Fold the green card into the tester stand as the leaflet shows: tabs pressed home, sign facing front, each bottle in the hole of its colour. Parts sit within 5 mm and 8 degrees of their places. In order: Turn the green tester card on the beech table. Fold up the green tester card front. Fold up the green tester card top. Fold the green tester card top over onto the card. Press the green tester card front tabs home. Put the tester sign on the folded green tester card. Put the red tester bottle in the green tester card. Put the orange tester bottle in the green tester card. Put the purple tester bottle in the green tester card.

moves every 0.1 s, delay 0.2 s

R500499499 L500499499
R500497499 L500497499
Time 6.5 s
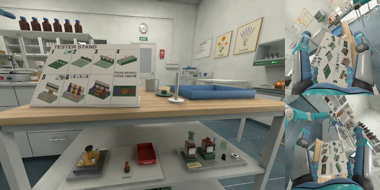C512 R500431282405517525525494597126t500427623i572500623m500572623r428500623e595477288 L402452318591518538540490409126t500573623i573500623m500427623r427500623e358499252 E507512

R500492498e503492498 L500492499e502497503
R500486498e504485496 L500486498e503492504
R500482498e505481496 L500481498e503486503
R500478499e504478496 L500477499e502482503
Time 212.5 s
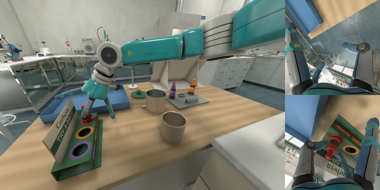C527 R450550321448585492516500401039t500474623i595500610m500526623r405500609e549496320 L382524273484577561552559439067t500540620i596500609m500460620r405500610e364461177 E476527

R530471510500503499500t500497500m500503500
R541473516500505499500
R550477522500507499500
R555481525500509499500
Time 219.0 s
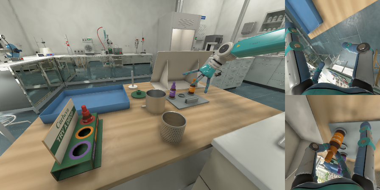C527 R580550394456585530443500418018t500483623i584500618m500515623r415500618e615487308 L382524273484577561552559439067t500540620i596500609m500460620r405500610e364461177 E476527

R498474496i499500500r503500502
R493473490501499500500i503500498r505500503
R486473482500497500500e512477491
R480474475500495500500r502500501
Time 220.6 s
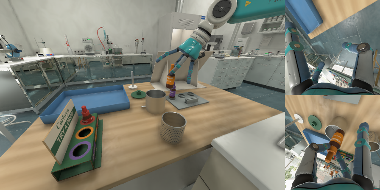C527 R528523350449585514474500403018t500484623i583500619m500515623r424500621e619470306 L382524273484577561552559439067t500540620i596500609m500460620r405500610e364461177 E476527

R448502467499491500500
R447503468500491501500
R448505469500491501500
R450506469500491500500
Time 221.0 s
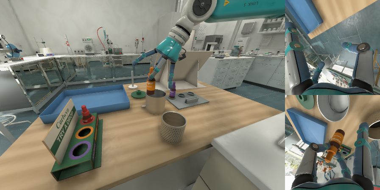C527 R502524334447585506489500401018t500484623i583500619m500515623r424500621e602476318 L382524273484577561552559439067t500540620i596500609m500460620r405500610e364461177 E476527

R452507471500491500500
R455508473500492500500
R458510475500493501500e457510507
R461511477500494501500
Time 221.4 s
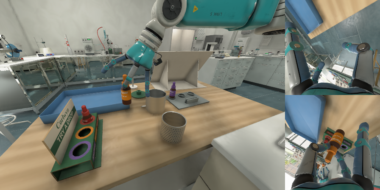C527 R481528321447585499502500400018t500484623i583500619m500515623r424500621e582482324 L382524273484577561552559439067t500540620i596500609m500460620r405500610e364461177 E476527

R463512478500494500500
R464512478500494500500
R467512480501495500500
R473512484500496501500
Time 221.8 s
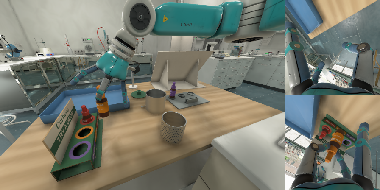C527 R464533311448585494512500401018t500484623i583500619m500515623r424500621e564487325 L382524273484577561552559439067t500540620i596500609m500460620r405500610e364461177 E476527

R479513489
R484513493500499500500
R489509495
hold
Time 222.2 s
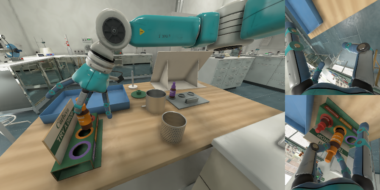C527 R454540306448585492516500401018t500484623i583500619m500515623r424500622e553491323 L382524273484577561552559439067t500540620i596500609m500460620r405500610e364461177 E476527

hold
hold
hold
hold
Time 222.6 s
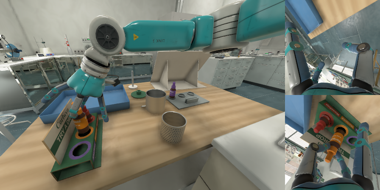C527 R453541306448585492516500401018t500484623i583500619m500515623r424500621e552492322 L382524273484577561552559439067t500540620i596500609m500460620r405500610e364461177 E476527

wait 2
R500500499
R499501499
R499503499
R500504500
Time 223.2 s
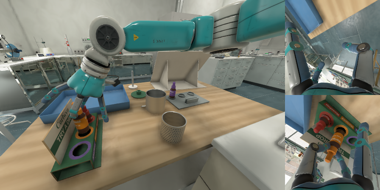C527 R453541306448585492516500401018t500484623i583500619m500515623r424500621e552492322 L382524273484577561552559439067t500540620i596500609m500460620r405500610e364461177 E476527

R500504500
R500503499
R500504499
R501504500
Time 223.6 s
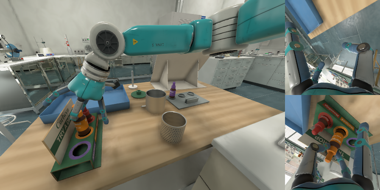C527 R452543306448585492516500401018t500484623i583500619m500515623r424500622e552493322 L382524273484577561552559439067t500540620i596500609m500460620r405500610e364461177 E476527

R501504500
R500504499
R500504499
R500504499
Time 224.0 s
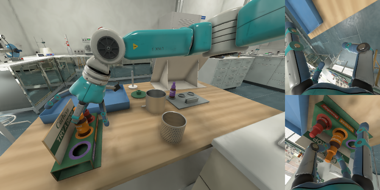C527 R452546306448585492516500401018t500484623i583500619m500515623r424500621e552495321 L382524273484577561552559439067t500540620i596500609m500460620r405500610e364461177 E476527

R500504499
R500504499
R501504499
R501504499
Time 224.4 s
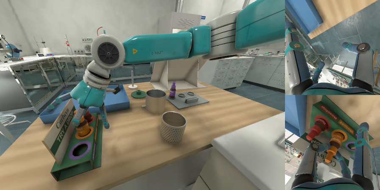C527 R452548306448585492516500401018t500484623i583500619m500515623r424500621e552496321 L382524273484577561552559439067t500540620i596500609m500460620r405500610e364461177 E476527

R500504500
R500504500
R501504499e499500500
R501504499
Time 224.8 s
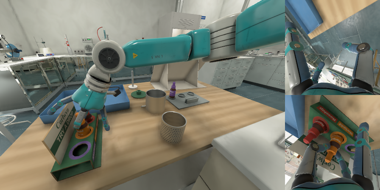C527 R452551306448585492516500401018t500484623i583500619m500515623r424500621e552498321 L382524273484577561552559439067t500540620i596500609m500460620r405500610e364461177 E476527

R500503499
R500504499
R500504499
R501504499
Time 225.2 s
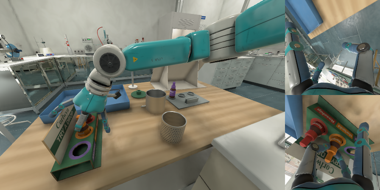C527 R452553306448585492516500401018t500484623i583500619m500515623r424500621e551498321 L382524273484577561552559439067t500540620i596500609m500460620r405500610e364461177 E476527

R501498500
hold
hold
hold
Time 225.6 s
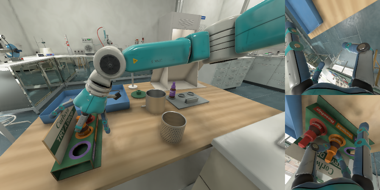C527 R452553306448585492516500401018t500484623i583500619m500515623r424500621e551498320 L382524273484577561552559439067t500540620i596500609m500460620r405500610e364461177 E476527

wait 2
Rt500507497i501500499m500490496
Rt500501499i501500500m500498499
Rt500499500m500501500
Rt500497500i501500499m500502500
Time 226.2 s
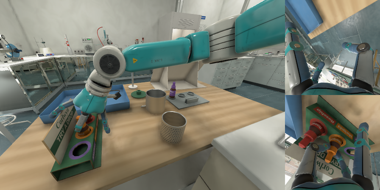C527 R452553306448585492516500401019t500484623i582500619m500516624r424500621e551498320 L382524273484577561552559439067t500540620i596500609m500460620r405500610e364461177 E476527

Rt500497500m500503500
Rt500494500i502500499m500507499r496500498
Rt500493500i508500495m500509499r489500494
Ri509500493m500507500r488500493
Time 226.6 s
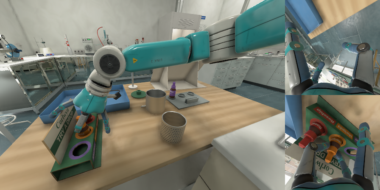C527 R452553306448585492516500401025t500480623i583500619m500519624r424500621e551498320 L382524273484577561552559439067t500540620i596500609m500460620r405500610e364461177 E476527

Ri505500496r489500493
Ri503500497r491500494
R502497499i504500497r493500495
R505492500i504500497r494500495
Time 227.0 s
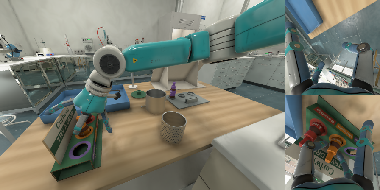C527 R452553306448585492516500401039t500474623i589500615m500526623r411500614e551498320 L382524273484577561552559439067t500540620i596500609m500460620r405500610e364461177 E476527

R508485501i508500493
R511480501i506500495
R516476503500501500500t500496501i503500497m500503500
R523474507500502500500i503500497
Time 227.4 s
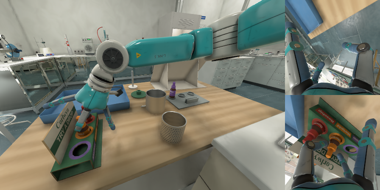C527 R455548306448585492516500401039t500474623i594500611m500526623r404500609e555495322 L382524273484577561552559439067t500540620i596500609m500460620r405500610e364461177 E476527

R530474514500504499500t500497500m500503500
R538476523500507499500
R544480529500509499500e544482502
R549486533500511498500e548481499
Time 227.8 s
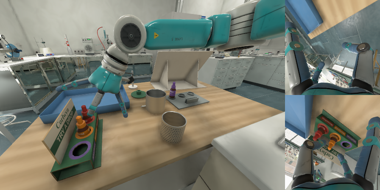C527 R468537313448585495509500400046t500470623i596500608m500529623r404500608e568489325 L382524273484577561552559439067t500540620i596500609m500460620r405500610e364461177 E476527

R551489535500512498500
R552492535500512499500
R552494536500512499500
R552496536500512499500
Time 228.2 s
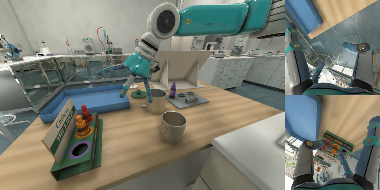C527 R490532328449586504492500400046t500470623i596500608m500530623r404500608e589482323 L382523273484577561552559439067t500540620i596500609m500460620r405500610e364461177 E476527

R552497536500512500500
R552496536500513500500
R552496535500513500500e533484481
R552496535501512500500
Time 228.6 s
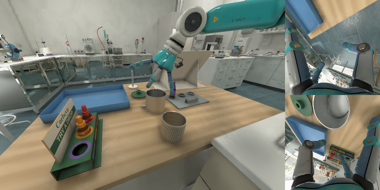C527 R512531345451586514473500404046t500470623i596500608m500530623r404500608e607477315 L382523273484577561552559439067t500540620i596500609m500460620r405500610e364461177 E476527

R552498536501512500500
R553501536501512501500
R551504535501512501500
R547508533500511501500
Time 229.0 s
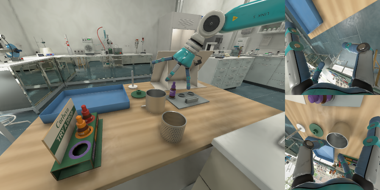C527 R535531361454586523456500410046t500470623i596500608m500530623r404500608e618472307 L382523273484577561552559439067t500540620i596500609m500460620r405500610e364461177 E476527

R537512529500509501500
R522518523501506501500
R508519515501504500500
R502511507
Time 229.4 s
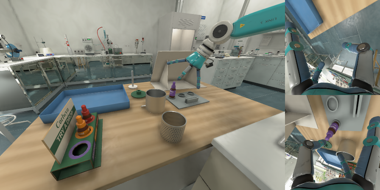C527 R551536374456585529444500417046t500470623i596500608m500530623r404500608e621474305 L382523273484577561552559439067t500540620i596500609m500460620r405500610e364461177 E476527

hold
R500498499
hold
hold
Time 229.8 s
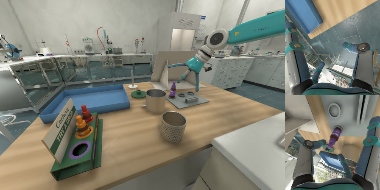C527 R551540376457585530443500418046t500470623i596500608m500530623r404500608e620476306 L382523273484577561552559439067t500540620i596500609m500460620r405500610e364461177 E476527

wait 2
R497506502
R493513505
R492515506
R493513505
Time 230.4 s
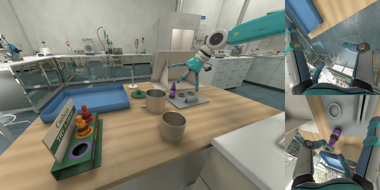C527 R550542377457585530443500418046t500470623i596500608m500530623r404500608e618478308 L382523273484577561552560439067t500540620i596500609m500460620r405500610e364461177 E476527

R494512504
R495511504
R494510503
R495509503
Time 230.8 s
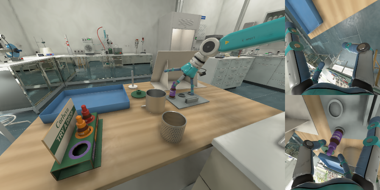C527 R547548379457585530443500418046t500470623i596500608m500530623r404500608e614482310 L382523273484577561552559439067t500540620i596500609m500460620r405500610e364461177 E476527

R497505502
hold
hold
Rt500504500m500495500
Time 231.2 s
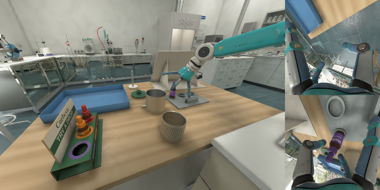C527 R545551380457585530443500418046t500470623i596500608m500530623r404500608e613484311 L382523273484577561552559439067t500540620i596500609m500460620r405500610e364461177 E476527

Rt500505500
Rm500494500
Rt500505500m500494500
Rt500505500m500494500
Rt500505500m500494500
